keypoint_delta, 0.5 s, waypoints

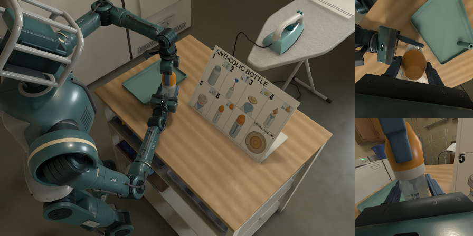R -39 1090 1003, 23 1 97, 97 0 -23, 60. L -41 1018 993, -1 100 1, 15 -1 99, 60. Base. Camera 1185, 0 80 61, 100 0 0

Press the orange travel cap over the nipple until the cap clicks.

R500500500511500497491500502 L500497501498501487501500508 B500500500
